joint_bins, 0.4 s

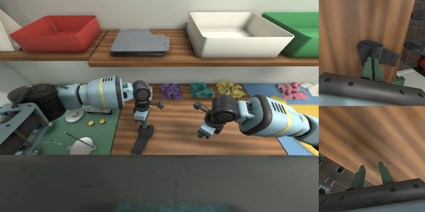R joints 78 52 -77 129 66 -91 24, 353 -209 865, 0 1 -100, 77 -64 0, 36. L joints 95 24 -96 96 91 -85 -29, 400 77 843, -29 0 -96, -94 19 29, 4. Torso joints 456. Base. Head 0 54. Camera 156 0 1361, 58 0 -81, 0 -100 0

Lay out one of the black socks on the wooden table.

128 128 128 128 128 128 128 83 121 118 128 98 136 125 111 15 128 128 128 128 128 128
